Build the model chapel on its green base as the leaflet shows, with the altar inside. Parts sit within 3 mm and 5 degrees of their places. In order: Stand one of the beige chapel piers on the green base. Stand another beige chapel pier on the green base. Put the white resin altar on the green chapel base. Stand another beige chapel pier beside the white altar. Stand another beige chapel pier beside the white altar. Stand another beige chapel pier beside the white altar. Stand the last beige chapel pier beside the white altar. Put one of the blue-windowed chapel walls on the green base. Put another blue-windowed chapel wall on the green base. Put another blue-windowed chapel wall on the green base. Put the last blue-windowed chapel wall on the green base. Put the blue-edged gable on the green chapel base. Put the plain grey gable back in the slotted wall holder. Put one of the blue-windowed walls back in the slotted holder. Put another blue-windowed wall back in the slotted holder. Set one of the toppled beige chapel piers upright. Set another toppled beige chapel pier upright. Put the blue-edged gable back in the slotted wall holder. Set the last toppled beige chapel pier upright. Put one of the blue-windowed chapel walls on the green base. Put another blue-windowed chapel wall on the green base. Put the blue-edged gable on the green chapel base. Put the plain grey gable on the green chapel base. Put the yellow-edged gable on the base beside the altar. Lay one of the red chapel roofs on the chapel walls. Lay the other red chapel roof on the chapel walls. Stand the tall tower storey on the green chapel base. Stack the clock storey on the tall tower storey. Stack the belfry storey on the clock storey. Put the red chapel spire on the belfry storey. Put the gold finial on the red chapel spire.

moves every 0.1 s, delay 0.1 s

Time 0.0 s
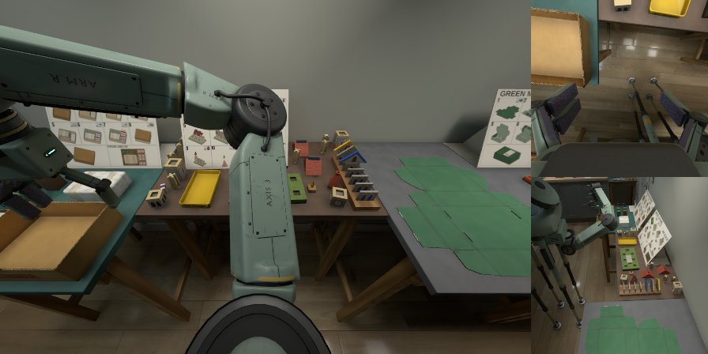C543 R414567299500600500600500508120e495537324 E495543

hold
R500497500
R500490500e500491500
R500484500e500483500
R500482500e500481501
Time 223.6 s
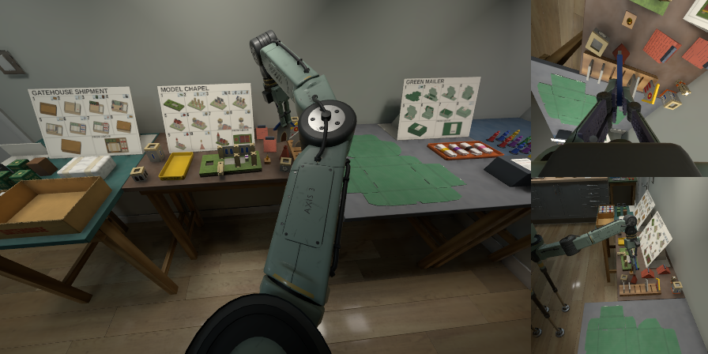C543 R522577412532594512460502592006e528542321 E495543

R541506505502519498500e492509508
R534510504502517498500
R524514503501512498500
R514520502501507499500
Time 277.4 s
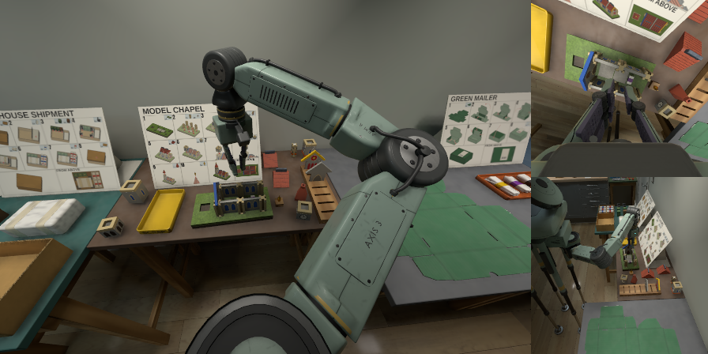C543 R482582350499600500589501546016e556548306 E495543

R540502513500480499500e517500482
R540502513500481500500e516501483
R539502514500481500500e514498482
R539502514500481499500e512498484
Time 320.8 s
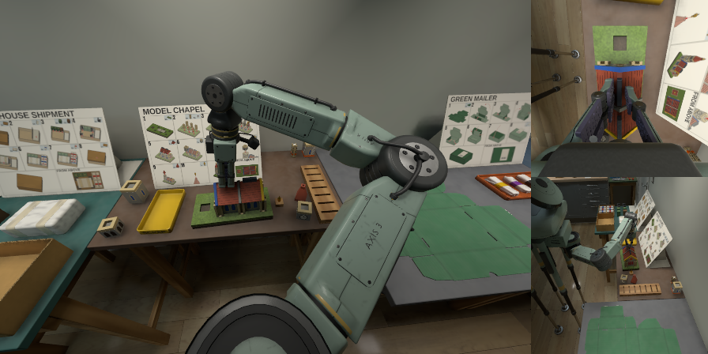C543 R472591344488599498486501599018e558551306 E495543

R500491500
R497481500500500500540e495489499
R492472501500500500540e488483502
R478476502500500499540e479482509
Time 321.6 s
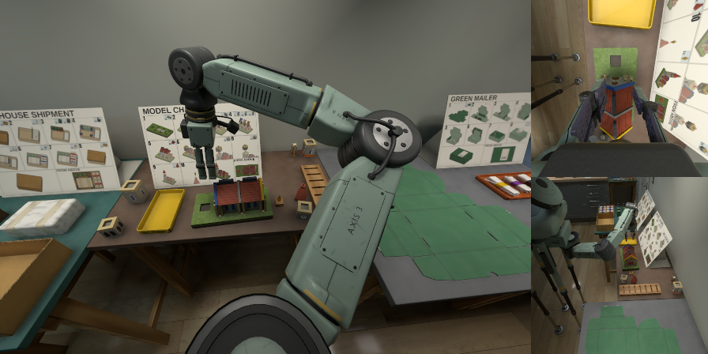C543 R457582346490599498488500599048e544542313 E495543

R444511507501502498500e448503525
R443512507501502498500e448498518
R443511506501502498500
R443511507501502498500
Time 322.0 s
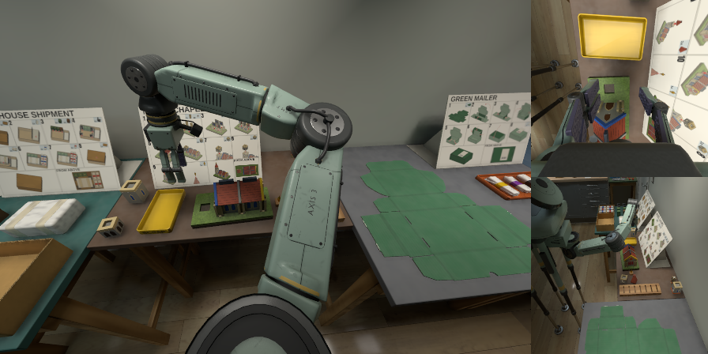C543 R434586349493600498490501600064e523544324 E495543

R445511506501502498500e444503508
R445511507501502498500e443503504
R445511507502502498500e442505501
R446511507502502499500e443508498
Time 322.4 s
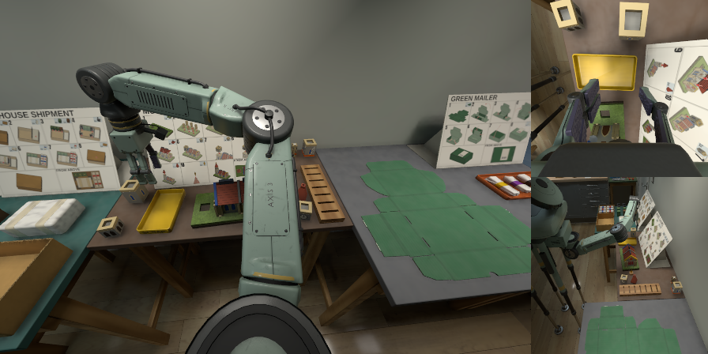C543 R411590352497600498493501600064e498545328 E495543

R448512506501502499500e443510494
R458512505501502499500e454509492
R471513504
R483512503
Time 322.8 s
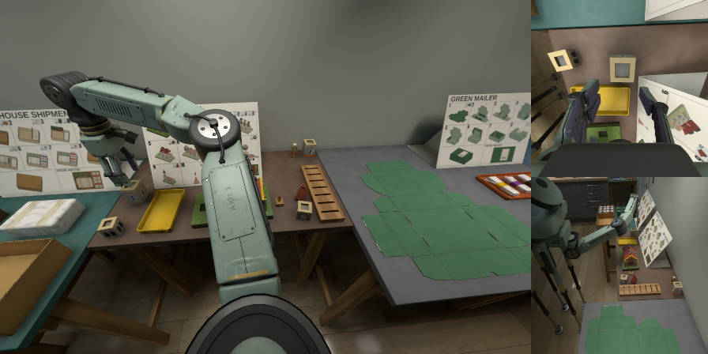C543 R390594354500600499496501600064e475549326 E495543

R492510502501500500500
R497507501
R499505501
R500504501
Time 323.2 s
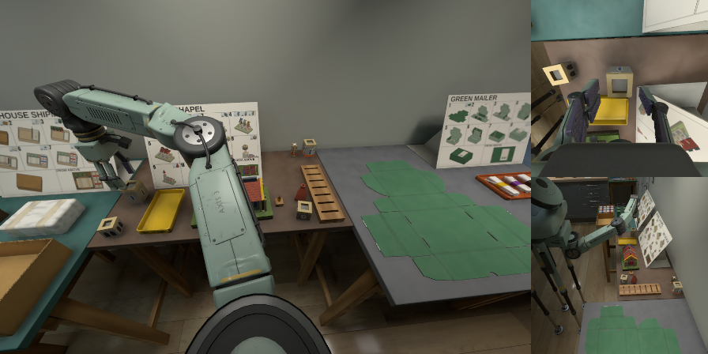C543 R385599355500600500496500600064e469551325 E495543

hold
hold
hold
R501504500
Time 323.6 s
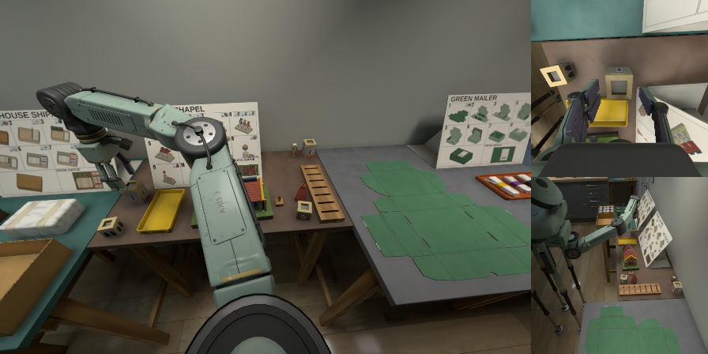C543 R385600355500600500496500600064e470552326 E495543

R501508500
R501515500
R501520500
R500519499
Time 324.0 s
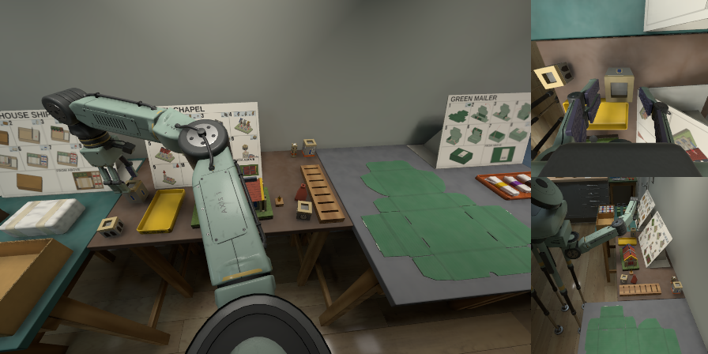C543 R385604355500600500496500600064e470553327 E495543

R500514500
R500507500e502500500
R501504500
hold
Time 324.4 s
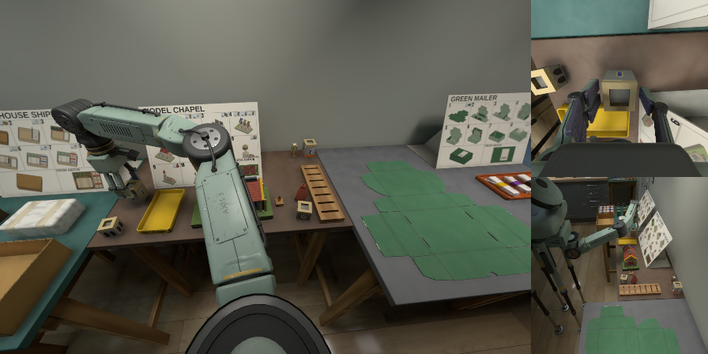C543 R386609355500600500496500600064e471556328 E495543

hold
R500500500500500500460
R500500500500500500460
R500500500500500500460
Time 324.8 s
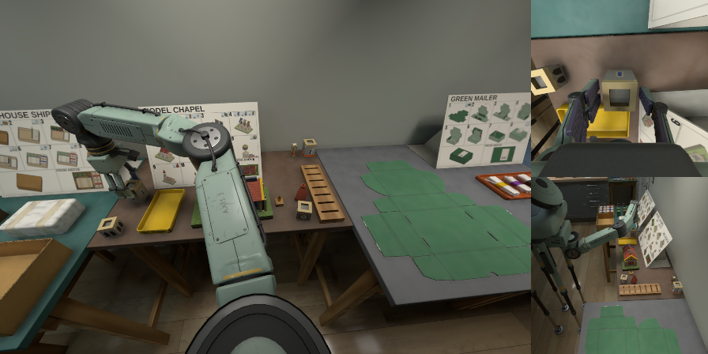C543 R386609355500600500496500600062e472555328 E495543

R499500500500500500460
R499500500500500500460
R500500500500500500490
R500500500500500500490
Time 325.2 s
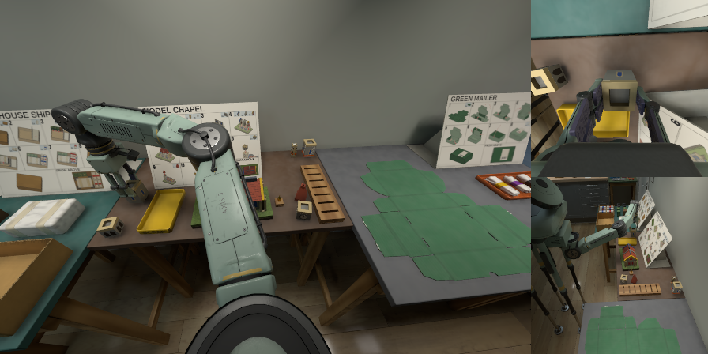C543 R386609355500600500496500600047e471556327 E495543

R500500500500500500490
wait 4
R500494500
R500487500
R501473500
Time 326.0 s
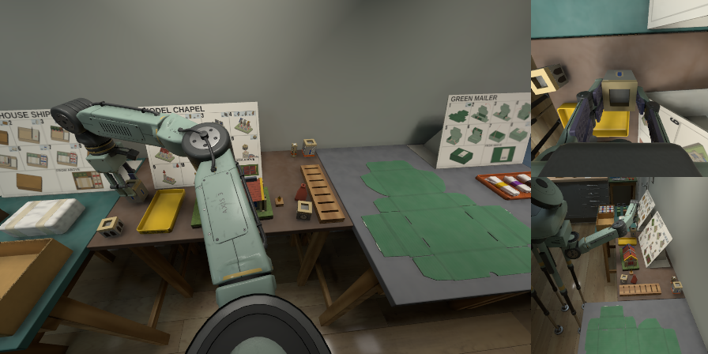C543 R386608355500600500496500600047e471555327 E495543

R504462499
R517458496500499500500e516477496
R532461493500498500500e531475500
R544467492500498500500e544479503
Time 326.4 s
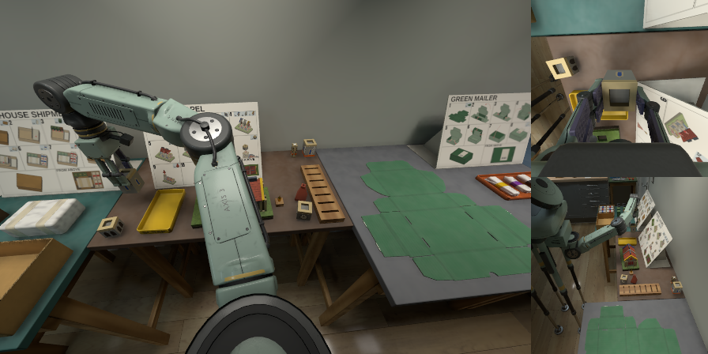C543 R390593354500600500495500600047e473550326 E495543

R549474490499498500500e549483502
R551477490499498500500e551483499
R552477489499498499500
R551476489499498499500
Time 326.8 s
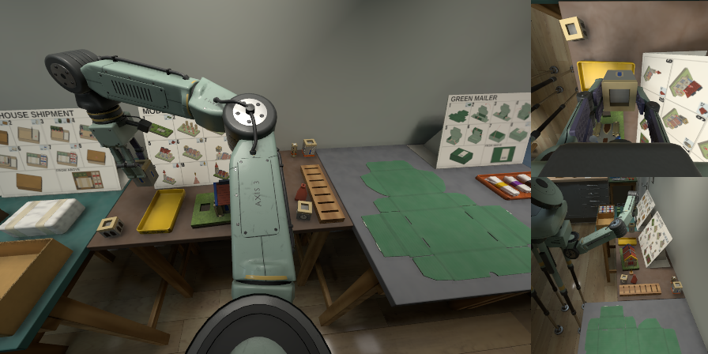C543 R410582350499600501492499600047e493541326 E495543

R551477489499498499500e546489491
R551477490499498500500e546489488
R551477489499497499500e545492487
R552479489500497499500e545494485
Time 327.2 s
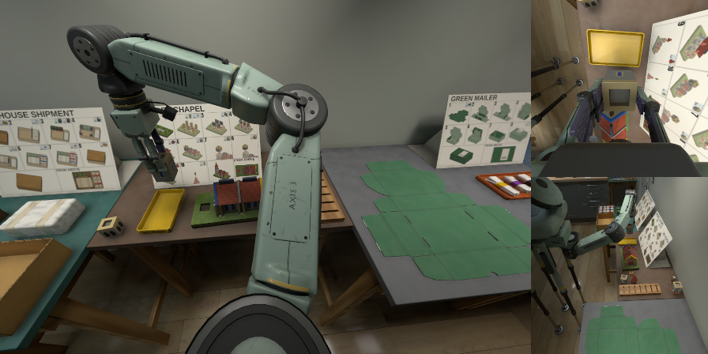C543 R431573345499600500489499599047e513536323 E495543

R550486490500498499500e543498485
R536511493e535508492
R520536496e526518500
R508552499e517523505
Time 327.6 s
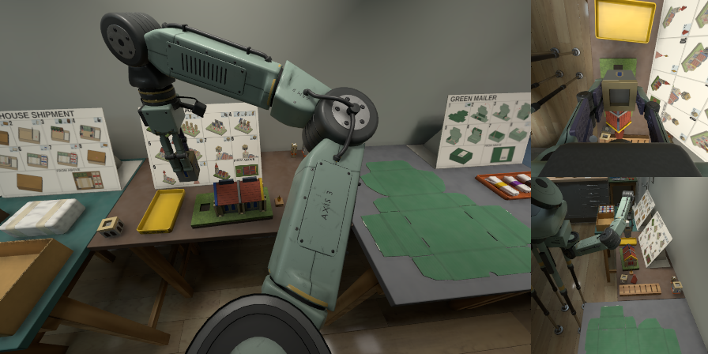C543 R448572342500600501487499599047e530536317 E495543

R502551500499499500500e511522506
R500541499
R500530499
R501521500
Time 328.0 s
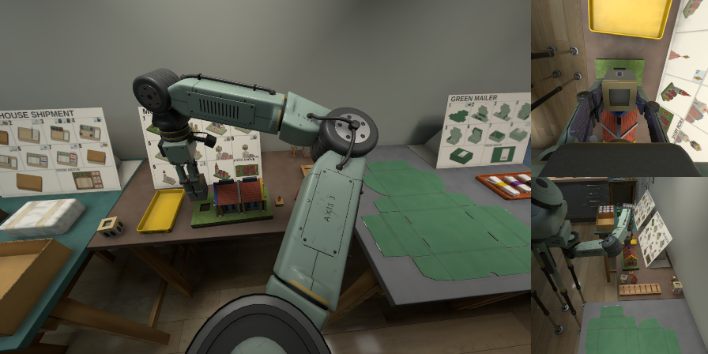C543 R449592341500600500486500599047e535545319 E495543

R500514500
R500508500
R500505500
R500503500
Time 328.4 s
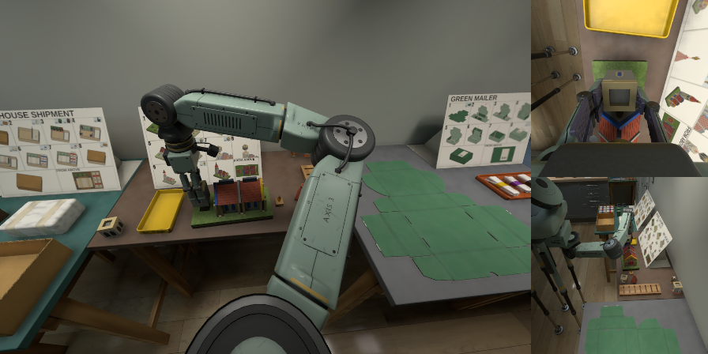C543 R449597341500600500486500599047e536549321 E495543

R500502500
R500501500
hold
R500500500
hold
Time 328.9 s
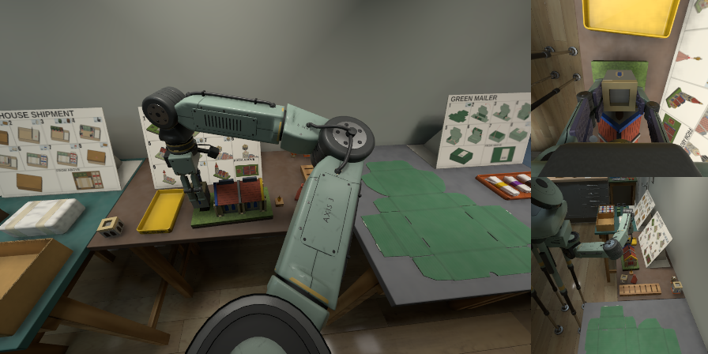C543 R449598341500600500486500599047e537549321 E495543

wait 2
R500503500
R501506500500501500500e502500499
R501509500e502500499
R501508500
